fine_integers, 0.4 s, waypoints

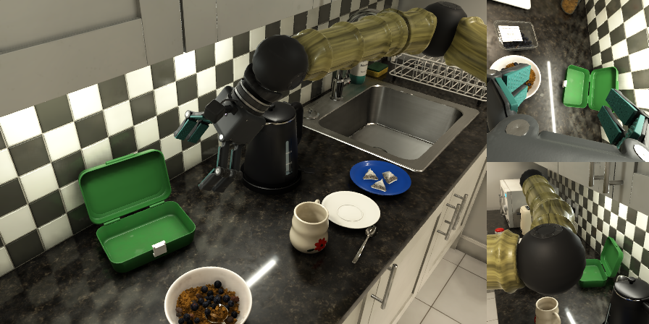R 775 -425 316, 61 0 -79, 38 -88 29, 112. Camera 724 210 751, -4 -82 -56, -100 5 0
77493,-42493,31641,27485,7001,9313,11192

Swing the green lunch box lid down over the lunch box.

79643,-46171,25887,26942,6333,6138,11190
